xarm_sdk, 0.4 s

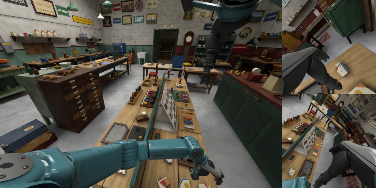R 484 46 589, 0 0 -100, 100 0 0, 96, tips 15 -12 123, 21 106 124, 4 106 125. L 475 -88 70, 0 0 -100, -40 92 0, 88, tips 15 5 124, 21 -99 125, 4 -99 125. Base. Camera 108 50 664, 74 48 -47, 55 -84 0
right.set_servo_cartesian([483.8, 45.5, 588.6, -180.0, 0.1, 89.9])
right.set_gripper_position(850)
right.move_thumb(15.0, -12.0, 123.1)
right.move_index(21.2, 105.6, 124.3)
right.move_middle(4.0, 106.3, 125.3)
left.set_servo_cartesian([475.3, -87.9, 70.0, 179.7, -0.1, -156.6])
left.set_gripper_position(782)
left.move_thumb(15.2, 4.5, 124.5)
left.move_index(21.1, -98.8, 125.2)
left.move_middle(4.2, -98.8, 125.2)
base.move(0.0, 0.0, 0.0)

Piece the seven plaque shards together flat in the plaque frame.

right.set_servo_cartesian([483.7, 45.8, 588.6, -180.0, 0.0, 90.0])
left.set_servo_cartesian([475.8, -91.3, 57.4, 179.7, 0.0, -156.7])
left.set_gripper_position(784)
left.move_thumb(15.3, 4.9, 124.4)
left.move_index(21.1, -98.3, 125.0)
left.move_middle(4.2, -98.4, 125.2)
